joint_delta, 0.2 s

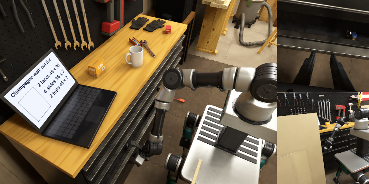R joints 91 104 39 87 37 -51 -54, 260 -461 585, 1 -46 -89, -100 0 -1, 36. Torso joints 283. Camera 710 -172 1699, -62 -34 -71, -47 88 0

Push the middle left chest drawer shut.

R495500501456519529470500
